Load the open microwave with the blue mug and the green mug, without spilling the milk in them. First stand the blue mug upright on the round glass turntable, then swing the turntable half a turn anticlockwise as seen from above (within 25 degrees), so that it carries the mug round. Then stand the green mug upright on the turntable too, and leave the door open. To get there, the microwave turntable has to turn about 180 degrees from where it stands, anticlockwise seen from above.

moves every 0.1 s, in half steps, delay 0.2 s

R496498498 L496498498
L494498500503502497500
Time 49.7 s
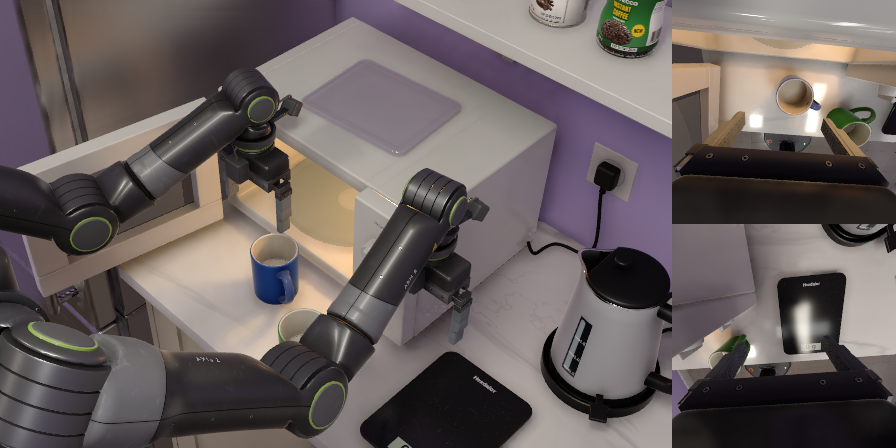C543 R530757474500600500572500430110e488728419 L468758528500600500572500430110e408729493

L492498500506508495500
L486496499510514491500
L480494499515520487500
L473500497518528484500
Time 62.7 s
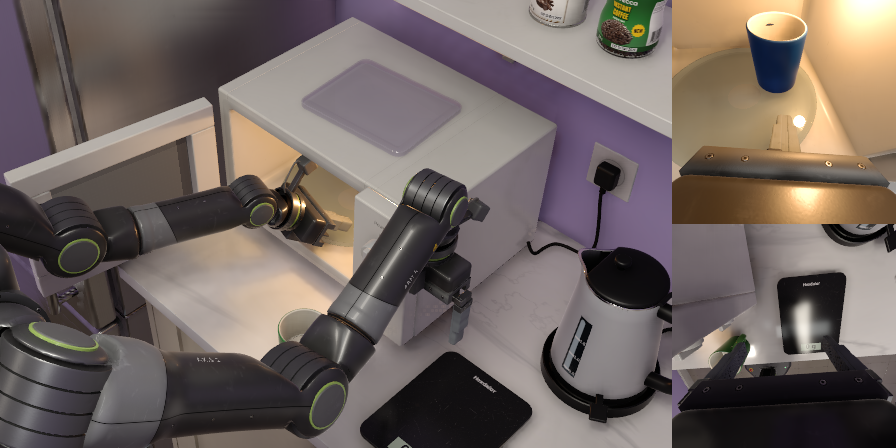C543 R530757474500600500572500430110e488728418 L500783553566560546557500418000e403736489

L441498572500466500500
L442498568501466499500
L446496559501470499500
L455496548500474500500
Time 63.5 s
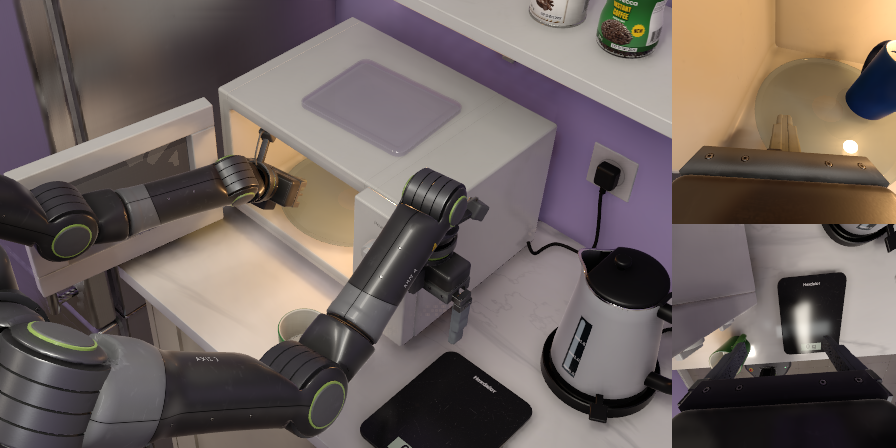C543 R530757474500600500572500430110e488728419 L482785576544560567584500445000e399735496

L491512502
L493510490
L493508474500506500500
L496510453499514501500
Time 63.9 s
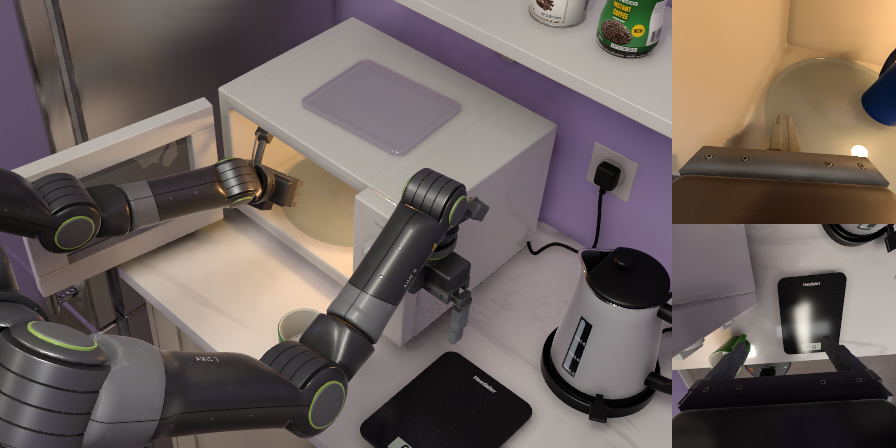C543 R530757474500600500572500430110e488728419 L480787577543559569585500447000e400733497

L501510432499522501500
L515510417497528503500
L532510410497532503500
L550510412499534501500
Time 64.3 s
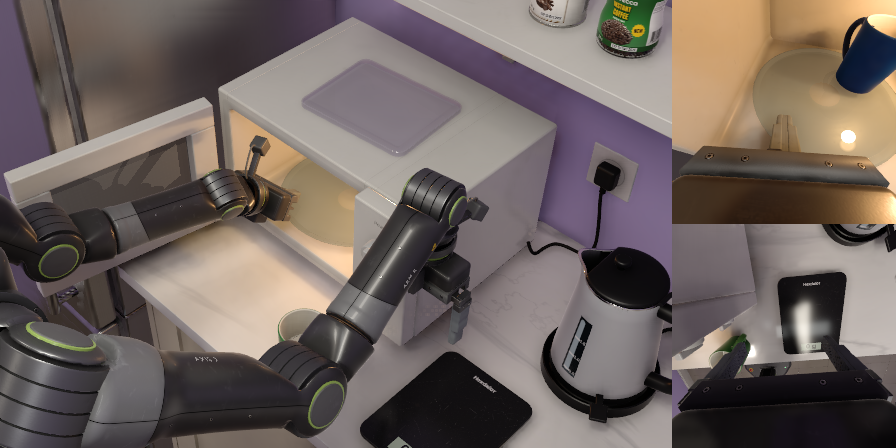C543 R530757474500600500572500430110e488728419 L482787565552559562576500436000e394743488

L565510420499536501500
L572510436497534503500
L572510454497530503500
L558510469497524503500
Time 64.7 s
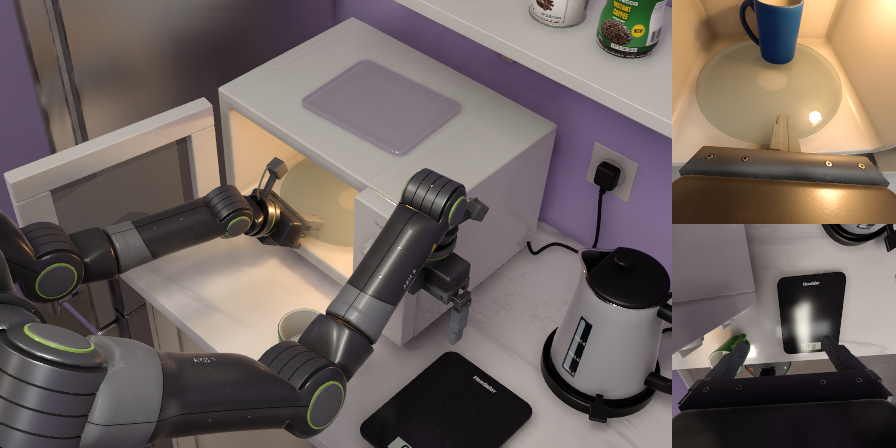C543 R530757474500600500572500430110e488727419 L498787548567558545556500417000e398741484

L539510481497518503500
L518510487497512503500
hold
L493510490
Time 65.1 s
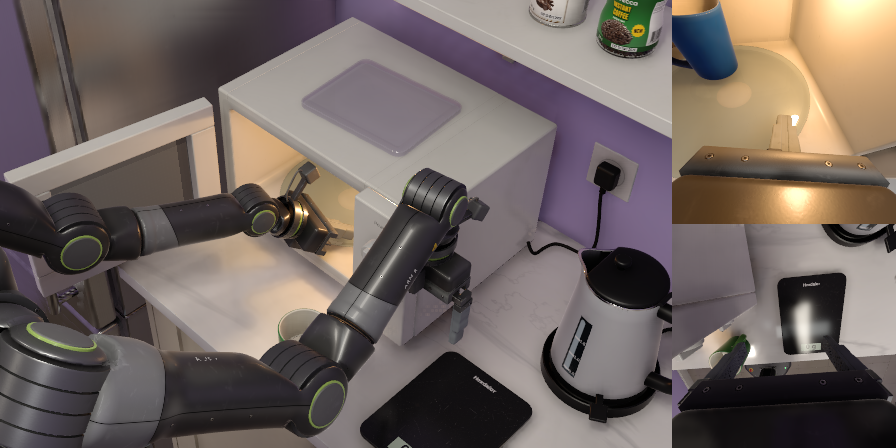C543 R530757474500600500572500431110e488728419 L507787546572558538546500411000e406733489

hold
hold
L489498488497502503512
L485488484497504503529
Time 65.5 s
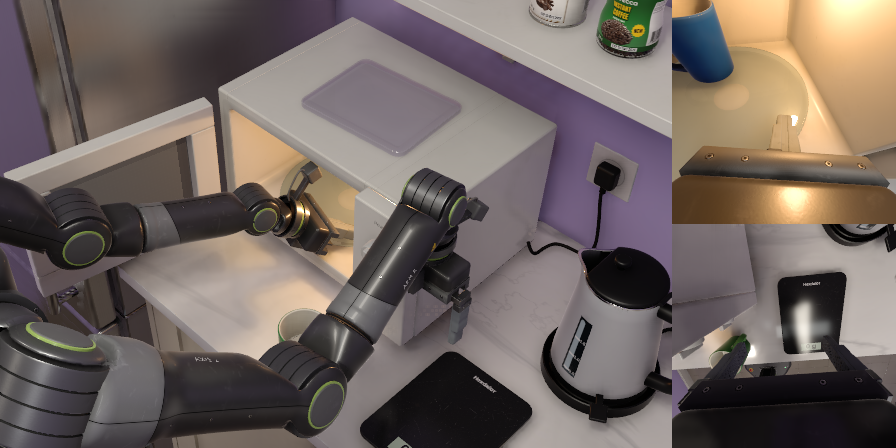C543 R530757474500600500572500430110e488728419 L507787546572558538546500411000e406733489

L480480478500510500500
L475476472503518497540
L472478463502530496540
L473480457500540494540
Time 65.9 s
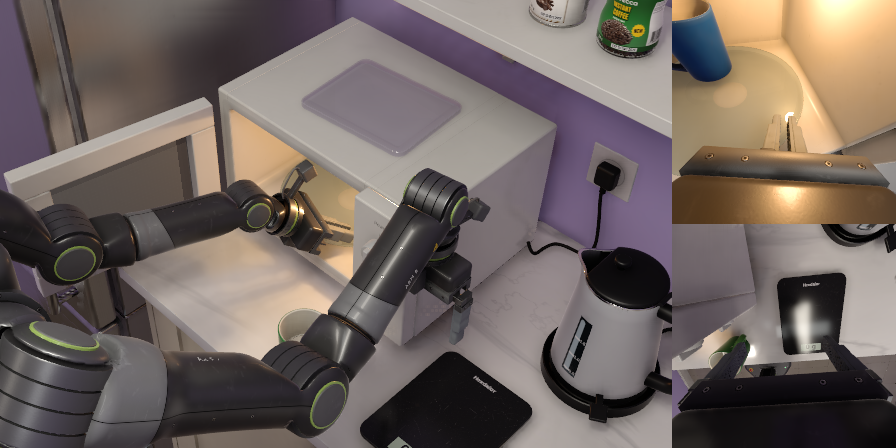C543 R530757474500600500572500430110e488728418 L503783541576558530536500407031e400740485

L472482450500548492534
L470484446502556490540
L468490440502560490531
L462496437500560492523
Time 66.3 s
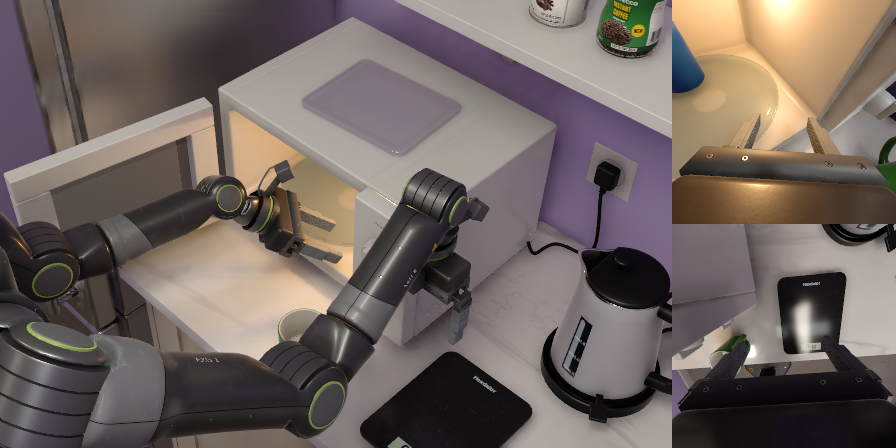C543 R530757474500600500572500430110e488728419 L498780531584554504505500400081e392745486

L457504431499558493500
L456510427497558494500
L459514424499560496500
L462512421496558496500
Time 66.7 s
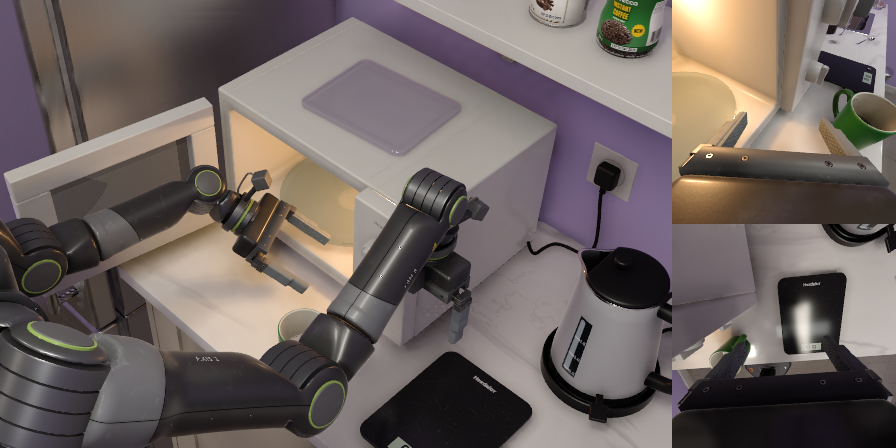C543 R530757474500600500572500430110e488728419 L488781515578549462456501410104e387746489

L468512422495552497500
L476510428495544497500
L485506441496534498500
L490502458497522500500
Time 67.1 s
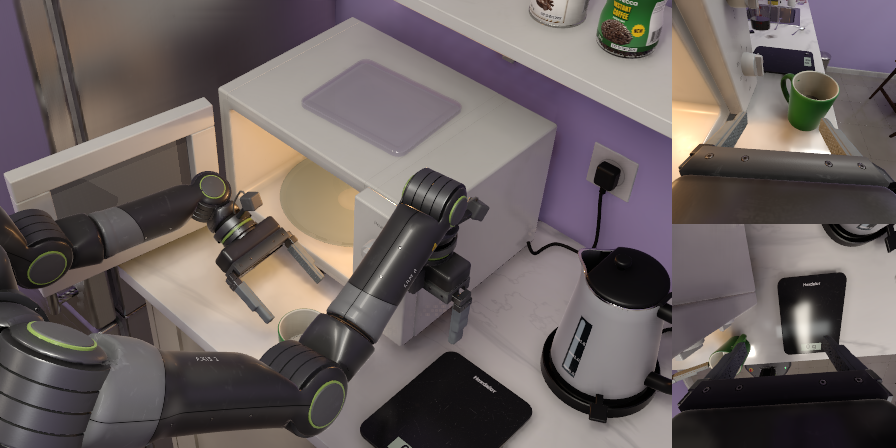C543 R530757474500600500572500430110e488728419 L483784500563546437429501430104e391743491

L493500477
hold
L496498498500502500500
hold
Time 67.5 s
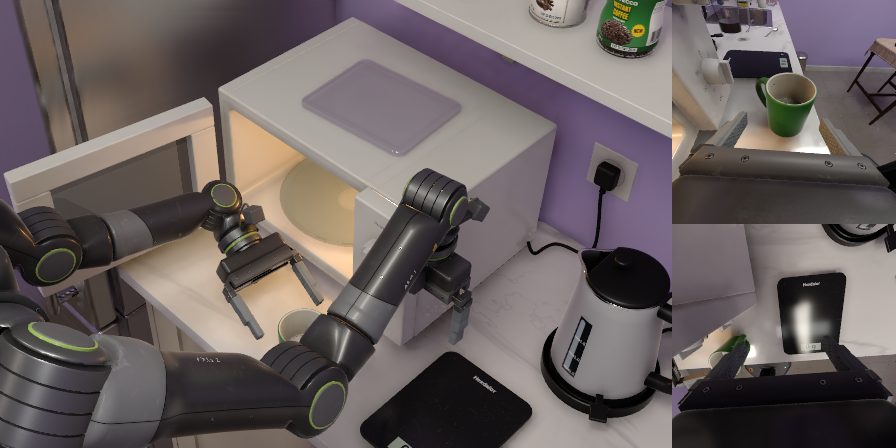C543 R530757474500600500572500430110e488728419 L482785495556545430422500437104e393742490

hold
L507496483499498499500
L515496468497496497500
L518494457496494498500
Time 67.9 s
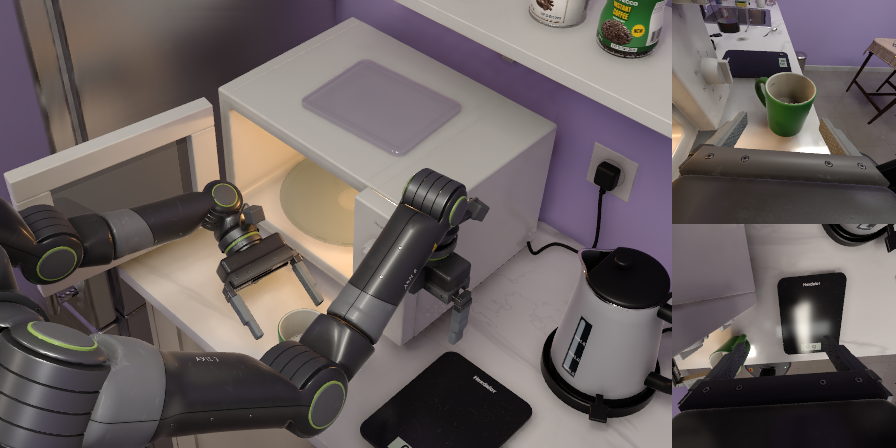C543 R530757474500600500572500430110e488728419 L483785494556544430422500438104e394742490

L521492454496494498500
L521500460
L516510470499498499500
L511516479
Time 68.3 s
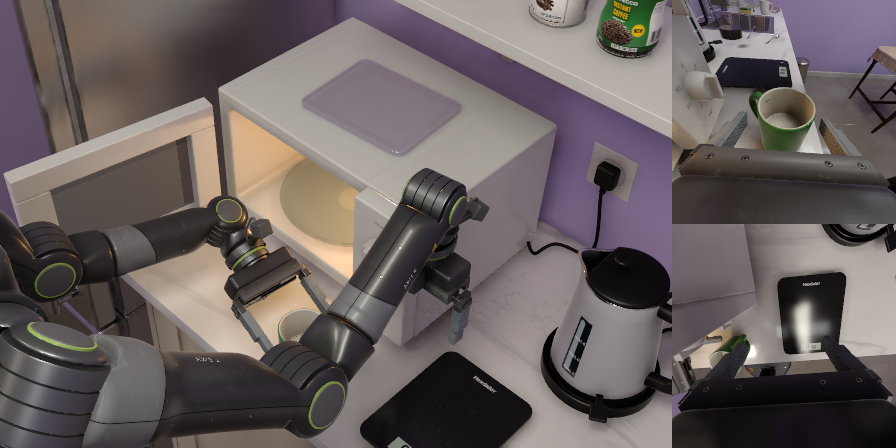C543 R530757474500600500572500430110e488728419 L488784485559542431424500435104e396744483

L508518485
L502510493
L497502497
hold
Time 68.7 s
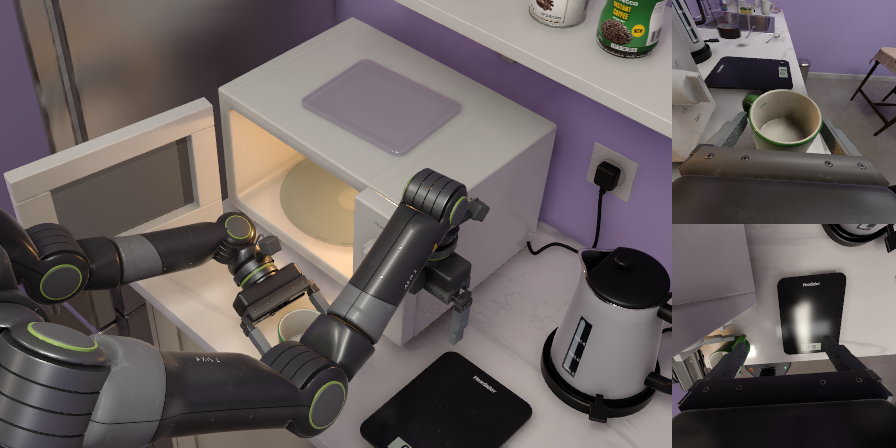C543 R530757474500600500572500430110e488728419 L491788481559541431424499435104e398743482

L495498497500500500460
L496496498500500500460
L496496498500500500460
hold
L494498500500500500462
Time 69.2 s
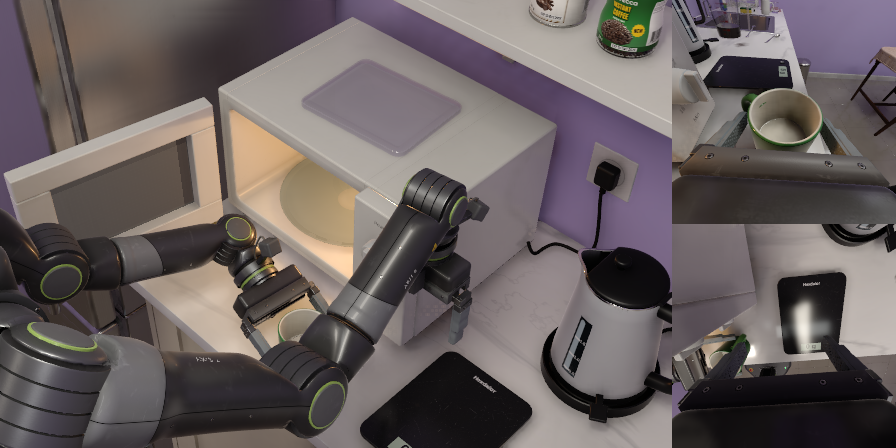C543 R530757474500600500572500430110e488728419 L491788481560541431424499435099e398743482

hold
hold
hold
L496494498
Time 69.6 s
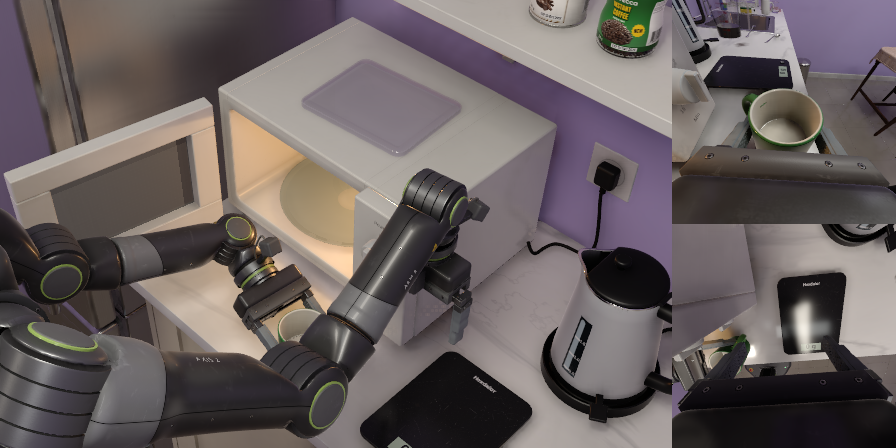C543 R530757474500600500572500430110e488728419 L491788481559541431424499435078e398743482

L496480498
L496462498
L499440499500500497500
L496430498
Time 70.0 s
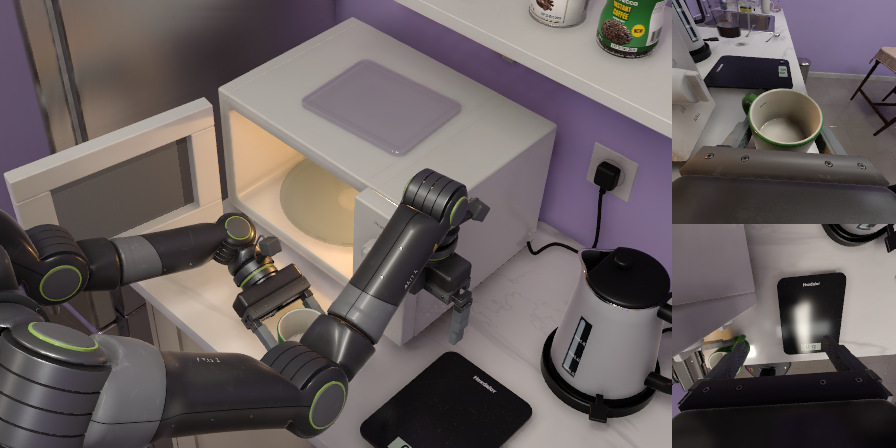C543 R530757474500600500572500430110e488728419 L491785482559541431424499434078e397744481

L496438498
L497454497
L497476497
hold
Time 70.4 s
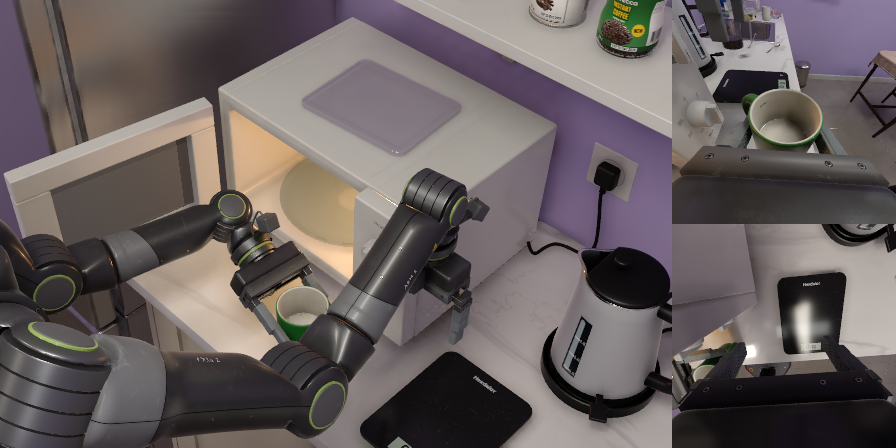C543 R530757474500600500572500430110e488728419 L490773481560541431425500434078e396745479

L497496500
hold
hold
hold
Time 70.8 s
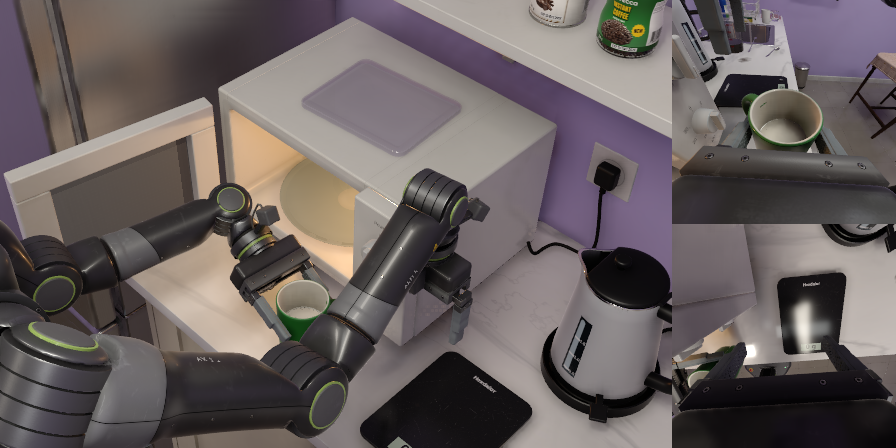C543 R530757474500600500572500430110e488728419 L491772482560541431424500435078e396745479

L493496498
hold
hold
hold
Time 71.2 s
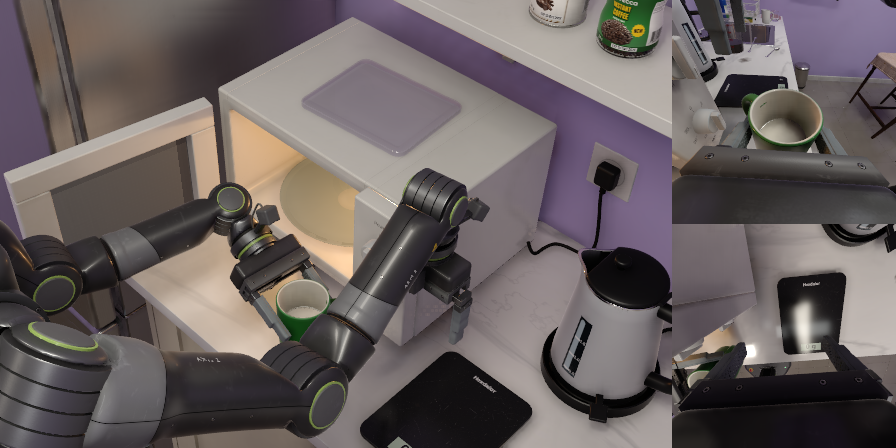C543 R530757474500600500572500430110e488728419 L490772481560541431424500434078e395746479

L494496511500494500500
L490494525500488500500
L488494540499482499500
L487494555499476499500
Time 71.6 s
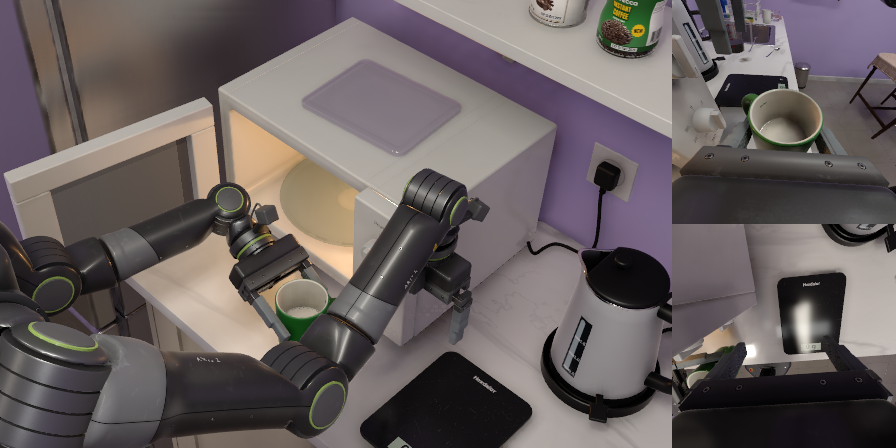C543 R530757474500600500572500430110e488728419 L490772483562541433427500432078e394747479

L485496564500472500500
L488494567501468499500
L492494569500466500500
L496494571500466500500
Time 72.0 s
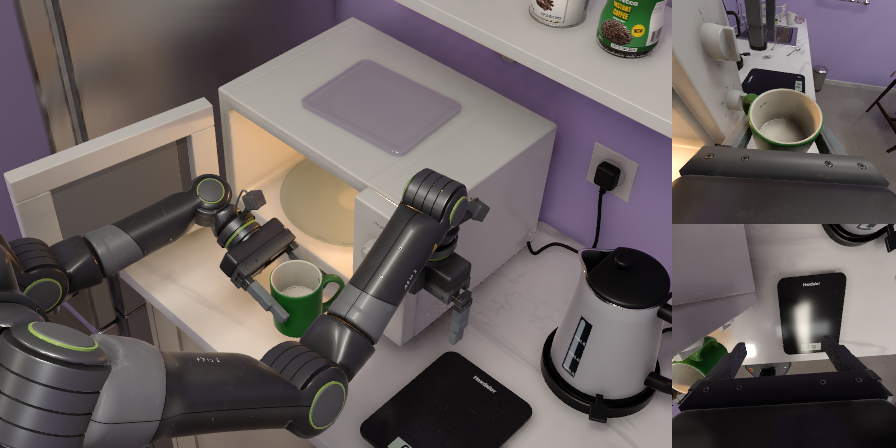C543 R530757474500600500572500430110e488728419 L488771496573541446441500419078e387749481

L502494571501468499500
L503494572500468500500
L507494574499466499500
L513494574501466499500
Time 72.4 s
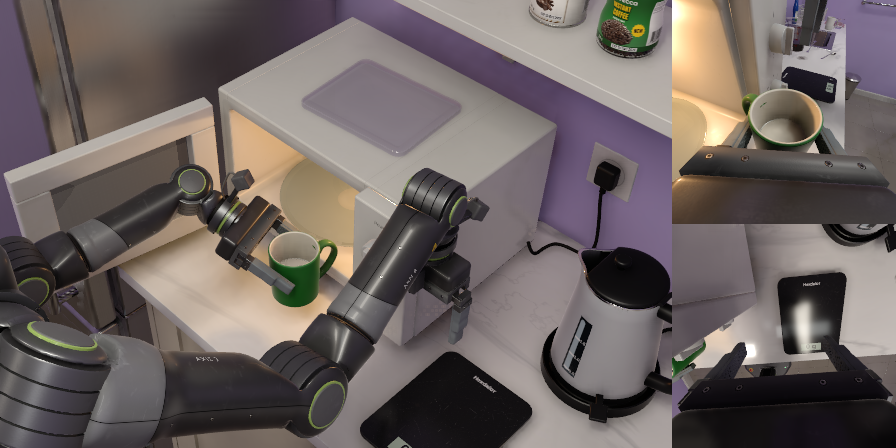C543 R530757474500600500572500430110e488728419 L488771514586541469466500406078e383750485

L516494575500468500500
L516494575500468500500
L512496570501468499500
L511496566501470499500
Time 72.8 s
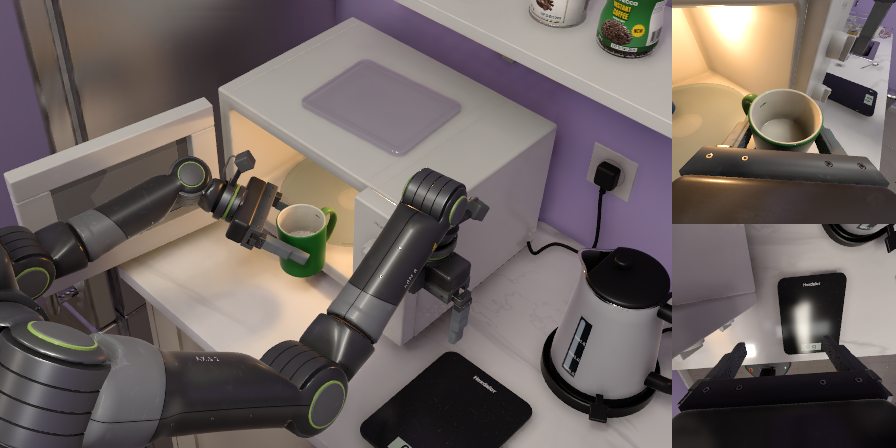C543 R530757474500600500572500430110e488728419 L491771531591541491491499400078e384748489

L511498563500472500500
L511498560500472500500
L508498554500474500500
L509498549501478501500
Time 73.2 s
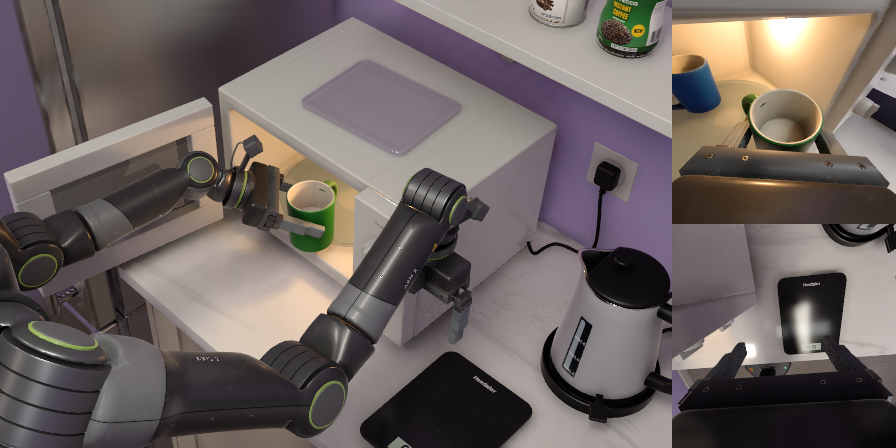C543 R530757474500600500572500430110e488728419 L494771546591541512513499401078e387745493

L509498540501482501500
L511498530500486500500
L510500523500490500500
L509502516501492499500
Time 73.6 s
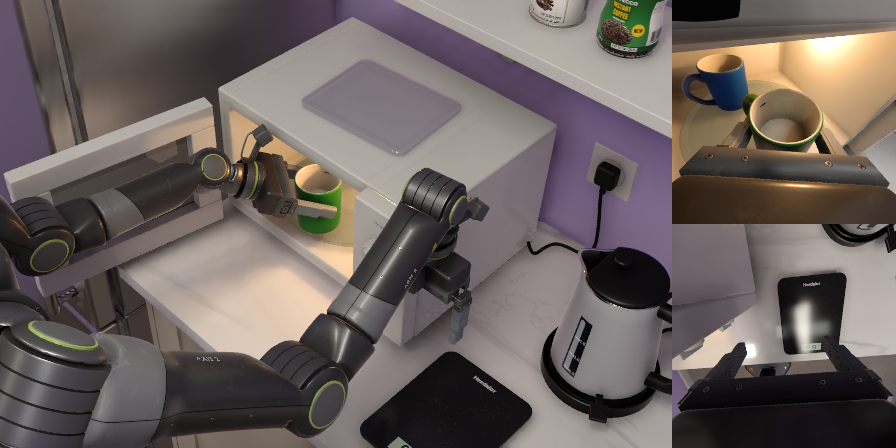C543 R530757474500600500572500430110e488728419 L496772555588541524526500403078e391740496

L505506509
L501508501500498500500
L499506499
L496504496
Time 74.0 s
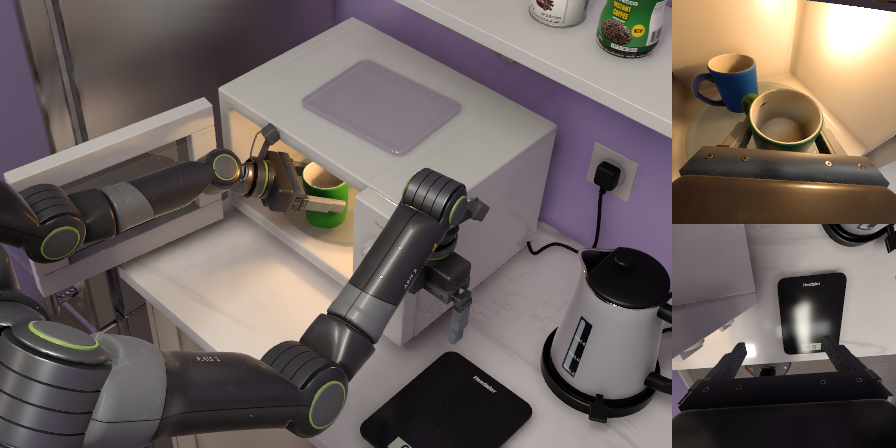C543 R530757474500600500572500430110e488728418 L499774559587541528531500405078e394737498

hold
hold
L495502494
hold
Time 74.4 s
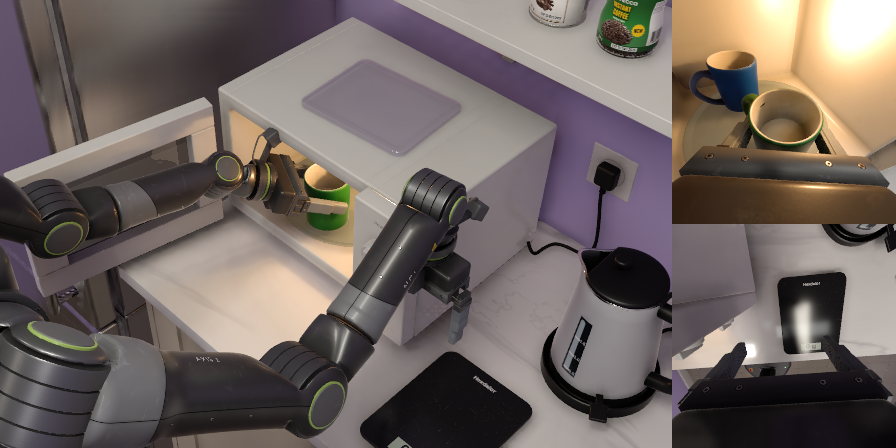C543 R530757474500600500572500430110e488728418 L499775559587541528531500405078e395736498

hold
L496502496501500501526
hold
hold
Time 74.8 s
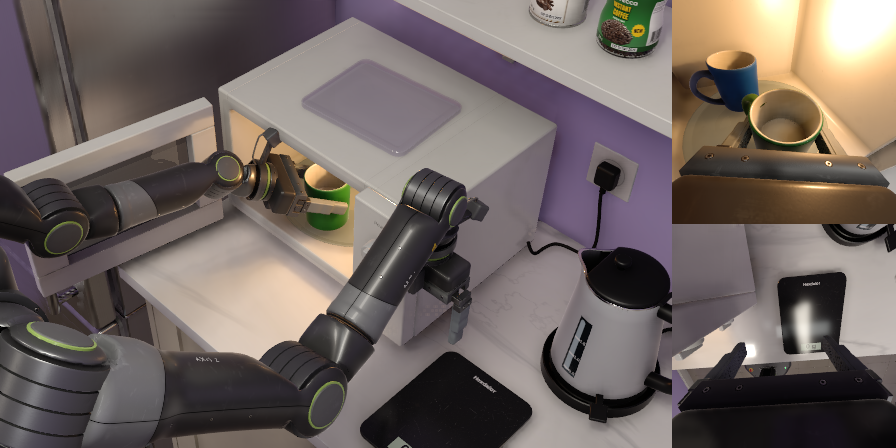C543 R530757474500600500572500430110e488728419 L499775559587541528531500405078e395736499

hold
hold
L496496496
L492494494
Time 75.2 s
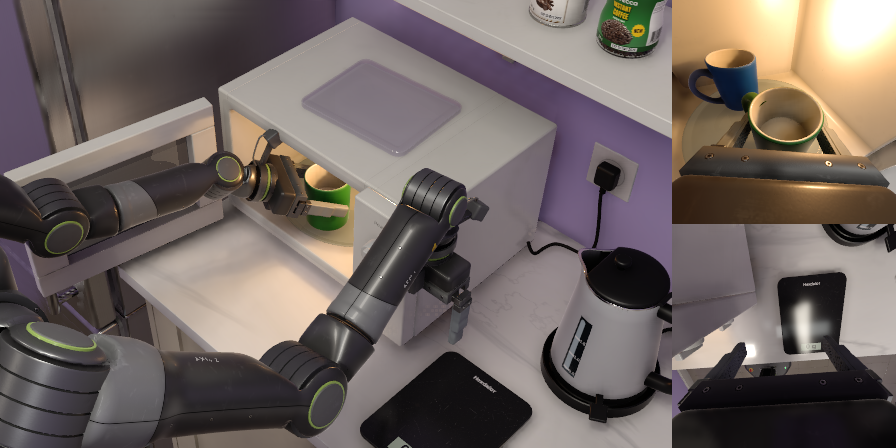C543 R530757474500600500572500430110e488728419 L499776559587541528531500405100e395736499

L479492489
L465494485
L444494480
L431492473
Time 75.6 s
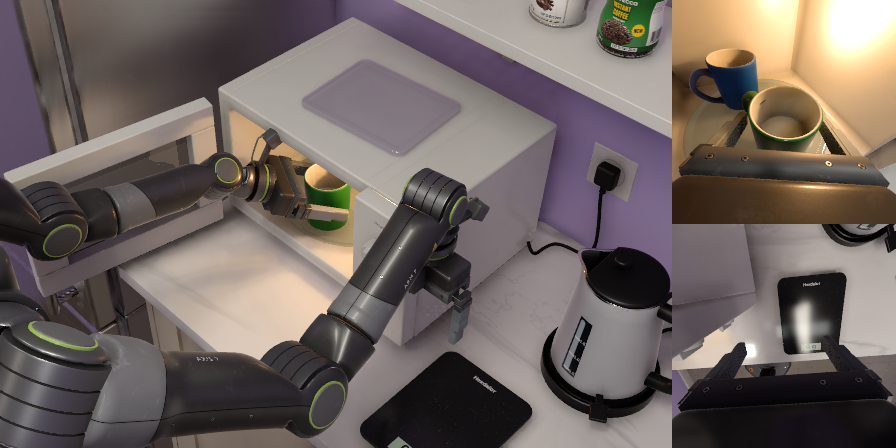C543 R530757474500600500572500430110e488728419 L496776558586541529531500405104e391740496

L420492464
L417490456499498499500
L425492449
L442492447
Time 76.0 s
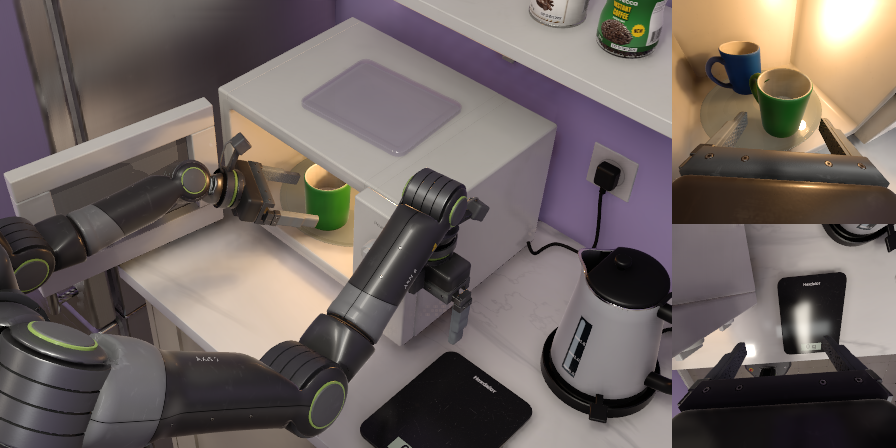C543 R530757474500600500572500430110e488728419 L482775552586541529532500405104e376752486

L463494455501502499500
L479496468501504499500
L490498482
hold
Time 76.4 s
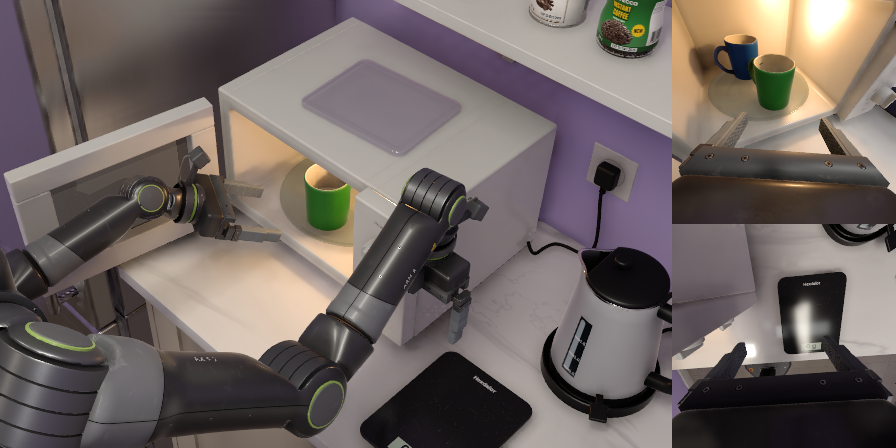C543 R530757474500600500572500430110e488727419 L470773542587541529532500405104e368758476

hold
hold
hold
L499498499
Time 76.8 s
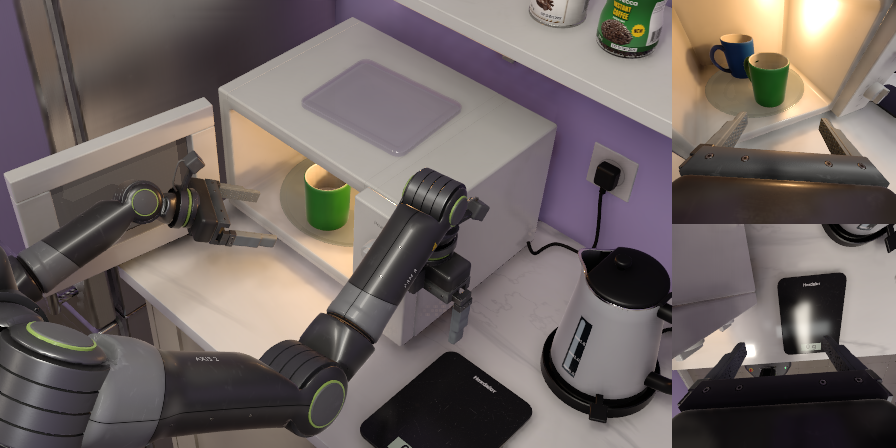C543 R530757474500600500572500430110e488728419 L470773541587541528531500405104e368758476

hold
L501498499
hold
hold
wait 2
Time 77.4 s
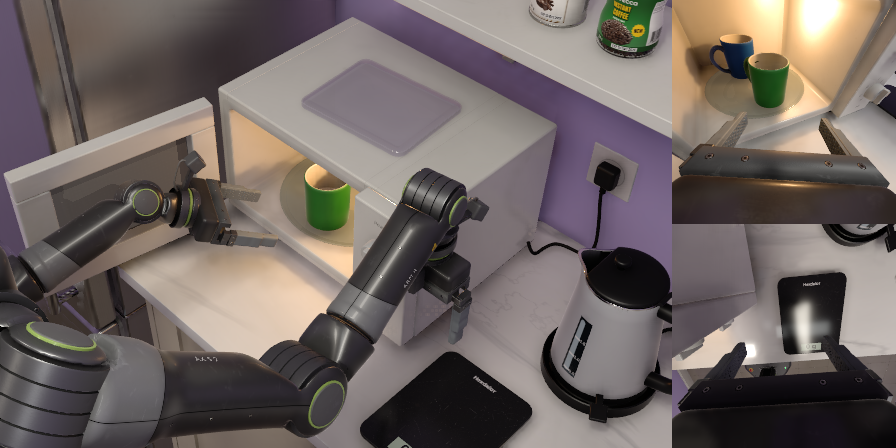C543 R530757474500600500572500430110e488728419 L470773541587541528531500405104e368758476

hold
hold
hold
hold
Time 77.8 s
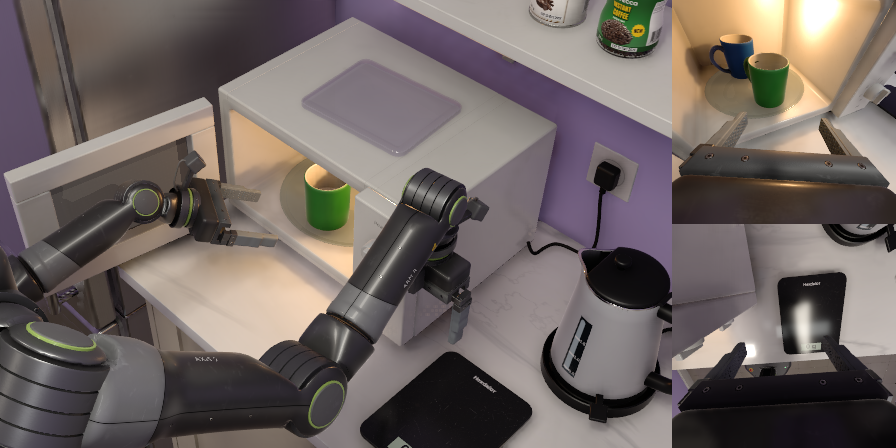C543 R530757474500600500572500430110e488728419 L470773541587541528531500405104e368758476

hold
hold
hold
hold
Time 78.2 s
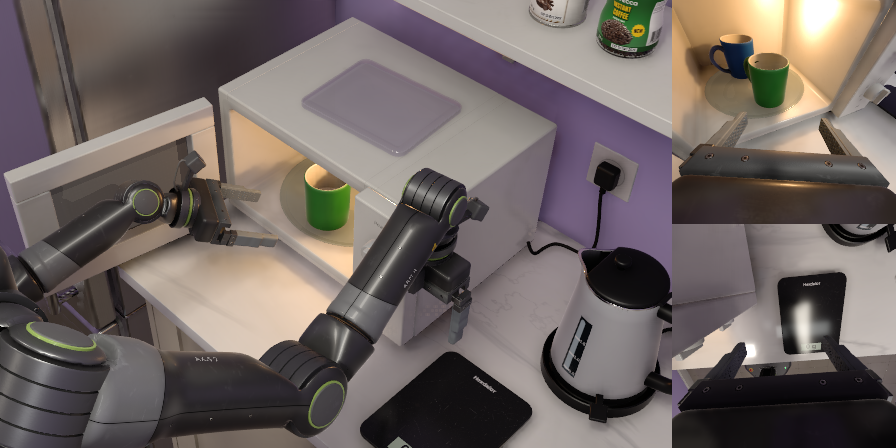C543 R530757474500600500572500430110e488728419 L470773541587541528531500405104e368758476

done
